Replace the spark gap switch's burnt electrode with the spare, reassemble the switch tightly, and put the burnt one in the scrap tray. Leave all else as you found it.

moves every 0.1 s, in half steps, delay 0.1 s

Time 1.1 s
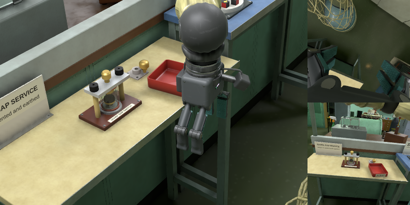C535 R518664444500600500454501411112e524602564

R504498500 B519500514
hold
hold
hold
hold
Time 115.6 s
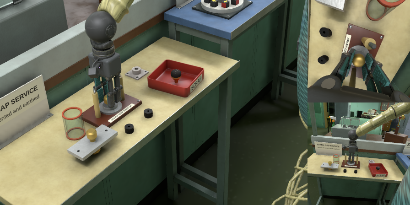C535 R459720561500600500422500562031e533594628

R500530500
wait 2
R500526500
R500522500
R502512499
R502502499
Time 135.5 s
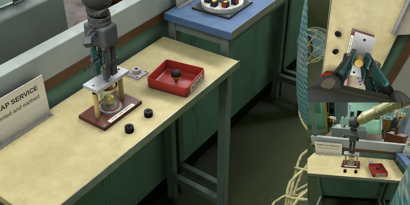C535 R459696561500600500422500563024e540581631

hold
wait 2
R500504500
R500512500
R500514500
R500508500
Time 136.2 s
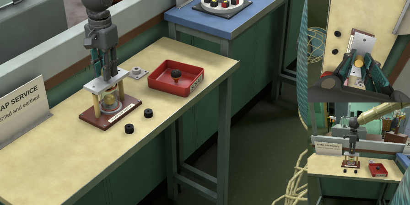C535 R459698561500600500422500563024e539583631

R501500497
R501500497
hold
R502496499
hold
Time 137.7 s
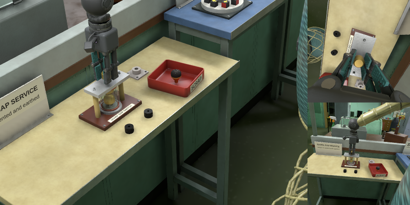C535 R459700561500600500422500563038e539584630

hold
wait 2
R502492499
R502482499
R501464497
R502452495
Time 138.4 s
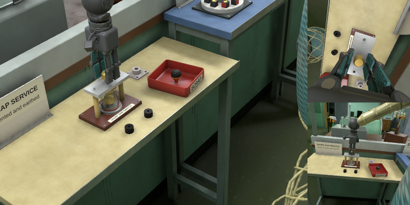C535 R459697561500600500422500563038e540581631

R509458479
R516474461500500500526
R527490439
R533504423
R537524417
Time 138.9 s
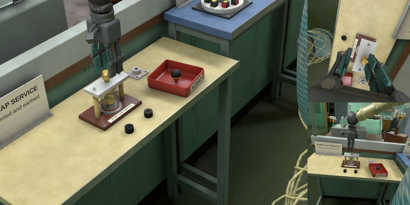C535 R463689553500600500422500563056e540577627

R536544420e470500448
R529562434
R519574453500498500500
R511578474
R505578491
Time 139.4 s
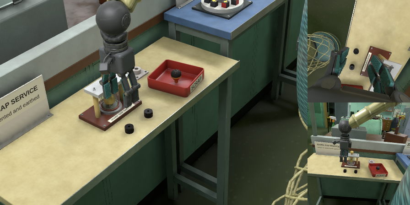C535 R472705533500600500422500563064e530581613

R501572497
R500562500
R500540500
R502520499
R502508499
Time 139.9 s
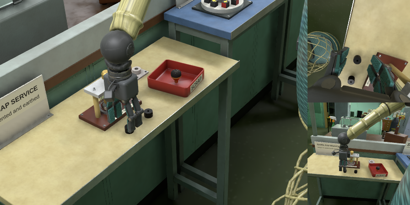C535 R472721533500600500422500563064e526589611

hold
hold
hold
hold
R500512500500500500474
R500524500
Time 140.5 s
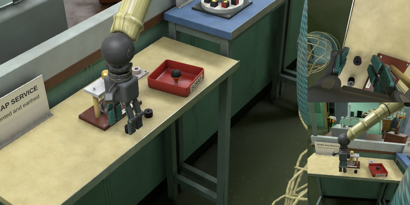C535 R472722533499600500422500563064e526590611

R498526501e492514490
R497518499e494508490
R499508498
R502502499
hold
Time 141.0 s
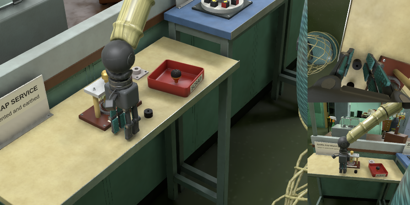C535 R472727533500600500422500563038e524593610

R500500500500500500462
hold
hold
hold
hold
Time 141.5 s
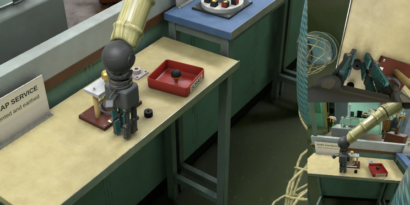C535 R472727533500600500422500563024e524593610

hold
R500494500
R500484500
R500462500
R500440500
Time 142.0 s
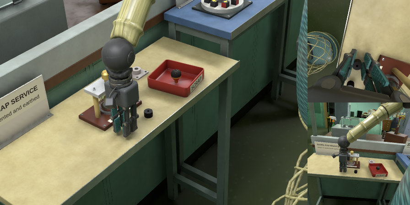C535 R472723533500600500422500563024e526590610

R495426504
R487422510
R467420520
R448426532
R433438543e511492517
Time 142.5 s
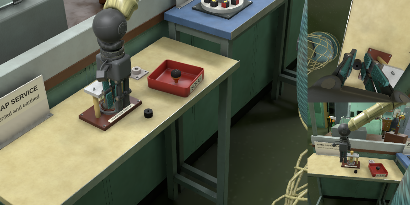C535 R465702537500600500422500563024e531582616

R429456547
R435476542
R447492535
R466498523
R482500509
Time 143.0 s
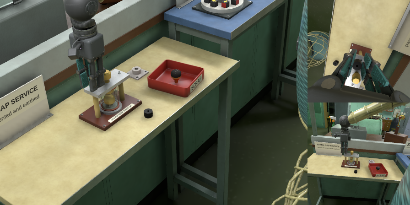C535 R449696547500600500422500562024e531585619

R494500502
R498500501
hold
hold
hold
hold
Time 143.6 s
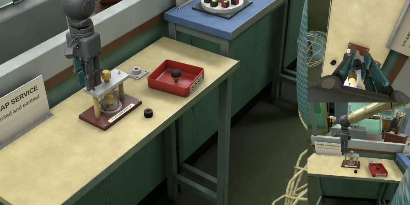C535 R448696548500600500422500562024e531586618

hold
hold
R501502497
hold
R500500500
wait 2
R499504498
R499510498
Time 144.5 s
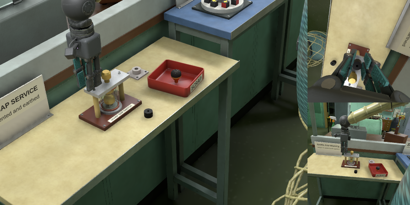C535 R448696548500600500422500562024e531586618

R499514498
R500514500
R500510500
R500506500500508500500
R497504503500548500500
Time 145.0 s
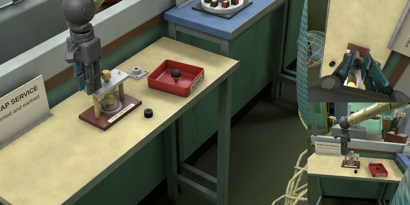C535 R448699548500600500422500563024e530587618

R494504507500588500500e500472474
R496504510500606500500e501464467
R496504512500610500500e503462466
R501504513497610499500e505460465
R503504512498610501500
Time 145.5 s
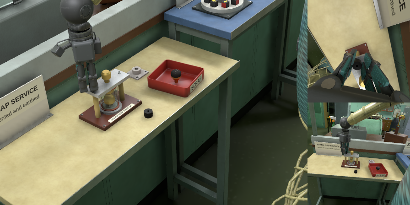C535 R446699551500600500498500600024e531578610

R507504512500610500500
R508504510500610500500
R512504508499610498500e507456449
R511502506499604498500e506460446
R508496503500564500500
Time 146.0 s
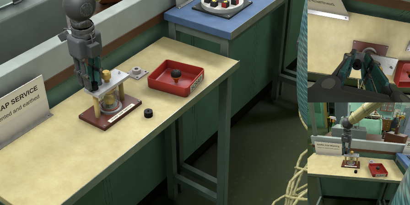C535 R448699554500600500585500552024e533567598

R504490498500522500500
hold
hold
R495494493500454500510
R492498490500406500506
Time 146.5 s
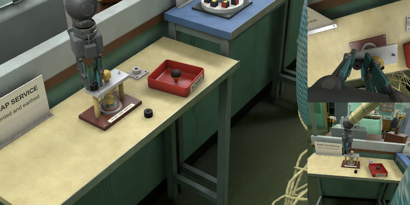C535 R449699555500600500592500540024e533567598

R491500489500390500500e491544551
R492504490500390500500e492542544
R495500487500392500500e493542542
R498500486500392500500e495542539
R501500487501392502500
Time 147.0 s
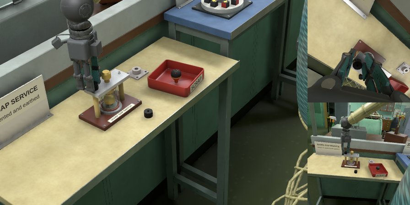C535 R447699551500600500522500597030e531576608

R503502486501390502500
R505502487500392500500
R508500488500392500500
R511500491500392500500e502526525
R512500493502392499500e501528523
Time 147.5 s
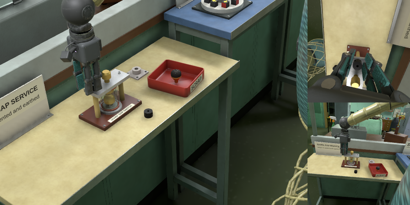C535 R448699547500600500420500560030e530589619

R513500495503390501500e503530527
R514502498500390500500e505528528
R514500503500392500500
R513500505500396500500
R511500506502396499500
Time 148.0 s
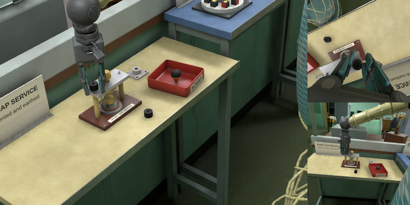C535 R452699547499600500408499461030e531597627

R511502506502396499500
R506500510500398500500
R505498513500400500470
R504500505500454500500
R498500494500536500500
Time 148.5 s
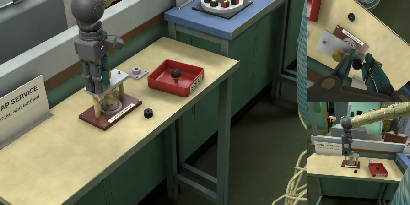C535 R454699550500600499476499403026e533603633

R495500489500586500500
R493500488500602500500
R491500489500604500500e492468471
R488500492500604500500e492470471
R489500494498604501500e493474473
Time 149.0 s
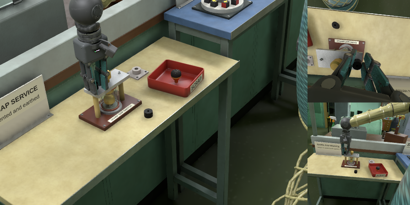C535 R452699547500600500412500453024e531596626

R488500496498604501500e496472474
R487500501497604499500e496472474
R488500503498606501500e498470475
R489500505500608500500
R490500508499608498500
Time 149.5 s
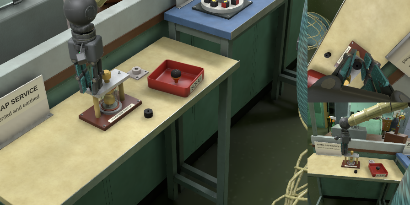C535 R448699547500600500413500550024e530588619

R493500509500610500500
R496500510500610500500e503462471
R498500512497608499500e504460468
R501500513497608499500
R505500511500608500500
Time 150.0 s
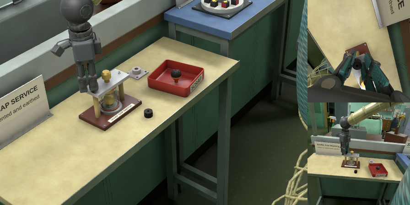C535 R447699550500600500490500600024e530580612

R506500510500610500500
R508500510497610499500e507458458
R511500506497608499500
R510500504500598500500
R507500501500558500500
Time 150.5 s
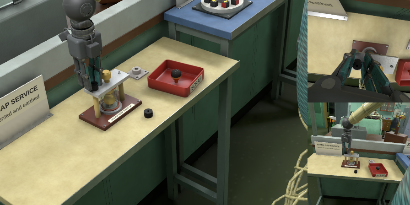C535 R448699554500600500586500550024e533567599

hold
R501500497500502500500
hold
hold
R495500493500452500510
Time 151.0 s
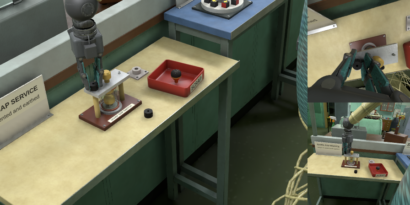C535 R449699555500600500594500535024e533566597

R492500490500406500506e492538544
R491500489500390500500e493542546
R491500489501390502500
R493498488501392502500
R497500488500392500500
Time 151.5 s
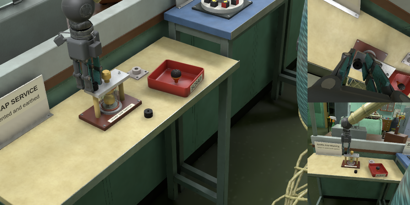C535 R447699551500600500533500594031e531577610

R501500487500390500500e494540533
R503500486500390500500
R506500484501390502500
R508502488501392502500
R510500494502392499500
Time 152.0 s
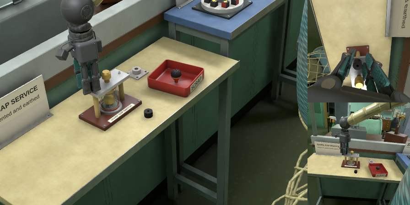C535 R447699548500600500442500581031e530586617

R512498493502392499500e501526523
R515500494500394500500e503524523
R514500498500396500500
R513502501500396500500
R510500504500396500500
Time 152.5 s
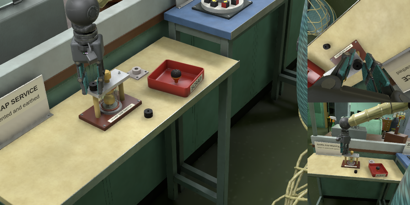C535 R451699547500600500402500483031e531596626

R511500506502396499500
R511500506503396501500
R508500510500398500500
R505502513500400500500
R503502507500446500470
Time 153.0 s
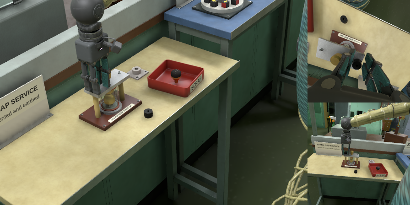C535 R454699549500600500461500408031e533603633

R500500496500528500500
R496500486500582500500e493474477
R493498488499600498500e493466473
R491498489499604498500e493470473
R490498491500604500500e494474474
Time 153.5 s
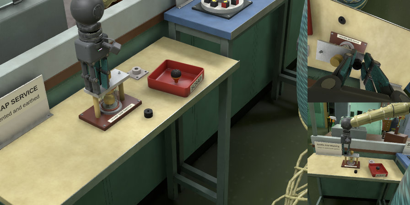C535 R453699548500600500431500427024e532599629

R489498494500604500500
R488498496500604500500
R488498498500604500500
R488498503498608501500
R489498505498608501500e497468471
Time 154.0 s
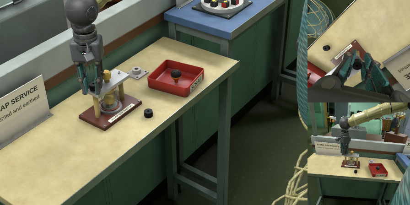C535 R449699547500600500404500529024e530591621

R490498506500608500500e499466470
R492498508500610500500e501466471
R496498510500610500500e503462471
R496498512497610499500e503462471
R501498513497608499500
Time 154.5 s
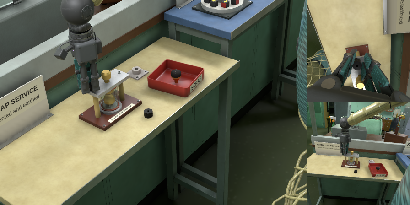C535 R447699550500600500478500598024e530582613

R503498512500608500500
R506498510499608498500
R508498510497608499500e507456458
R510498509498610501500
R511498506500602500500
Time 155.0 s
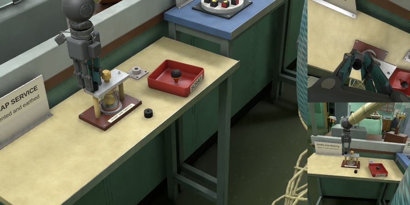C535 R448700554500600500573500568024e532570602

R507498501500562500500
R502498499500520500500
hold
hold
R496498495500452500510
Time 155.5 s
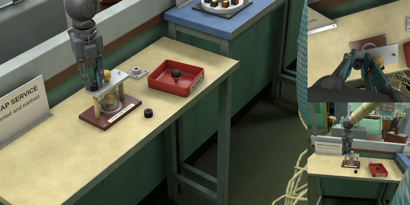C535 R449700554500600500594500535024e533567598

R490498491500406500506
R491498489500392500500e494544548
R494500490500390500500e493542542
R494500485500390500500e493544540
R496500486500390500500e494542537
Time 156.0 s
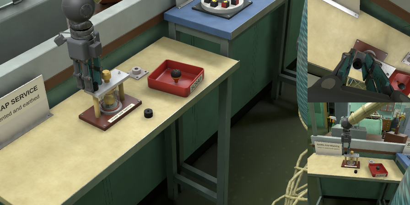C535 R447699552500600500543500590030e531576608

R501502487500390500500
R504500488501392502500
R505500487501392502500
R508500488500392500500
R510500492500390500500e500532526
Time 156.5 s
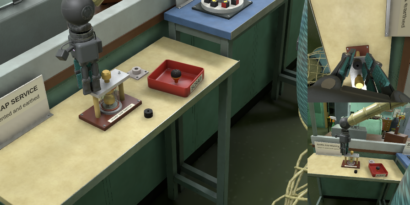C535 R447699548500600500443500582030e530587617

R512500493500390500500e503524523
R514500496502394499500
R514500498503396501500
R513502501500396500500
R512500504500396500500
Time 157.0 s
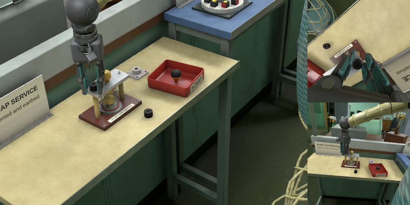C535 R451699547500600500402500482030e531596626

R511500506500396500500
R509500507500396500500
R508500510502398499500
R507502512502400499500
R502500506500446500470
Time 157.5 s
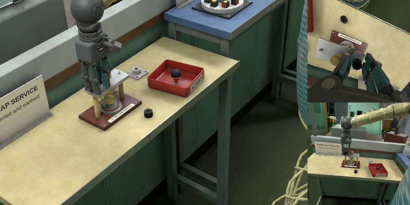C535 R454699549500600500461500408030e532604633

R498500496500528500500
R495500489500582500500
R493500488500600500500e495470476
R491500489500604500500
R490498491498606501500
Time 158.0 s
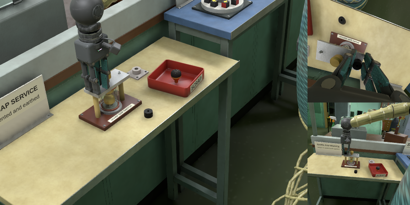C535 R453700548500600500431500427024e531600630

R489498494498604501500
R488498496500604500500
R487498499500604500500
R488498503498606501500e498468475
R489498505498608501500
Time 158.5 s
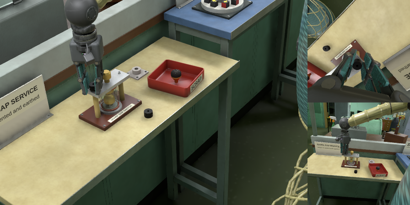C535 R449700547500600500404500529024e530592621

R490498506500608500500
R493498509500608500500
R496498510500610500500e502464473
R496498512499610498500e502462469
R501498513497608499500e504460468
